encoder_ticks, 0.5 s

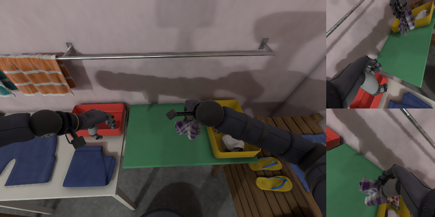R joints 46 37 -63 123 21 -89 66, 494 -105 1022, 8 0 -100, 100 5 8, 0, tips 16 44 122, 22 57 125, 4 55 124, -12 51 122, -28 53 109. L joints 96 74 -123 128 48 -30 38, 439 228 1013, 7 -5 -100, -80 60 -9, 43, tips 15 -18 124, 21 -76 125, 4 -76 125, -13 -76 122, -28 -79 109. Torso joints 820. Base. Head 0 50. Camera 127 0 1527, 64 0 -77, 0 -100 0
2571,2472,1330,3448,2286,1035,2793,0,16,44,122,22,57,125,4,55,124,-12,51,122,-28,53,109,3145,2893,643,3501,2590,1706,2476,43,15,-18,124,21,-76,125,4,-76,125,-13,-76,122,-28,-79,109,820,0,0,2048,2048,2618

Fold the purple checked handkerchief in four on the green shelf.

2562,2363,1277,3419,2261,962,2840,0,17,55,118,21,47,121,4,53,123,-12,52,122,-28,54,109,3145,2893,643,3501,2590,1707,2476,44,15,-18,124,21,-76,125,4,-76,125,-13,-76,122,-28,-79,109,820,0,0,2048,2049,2618
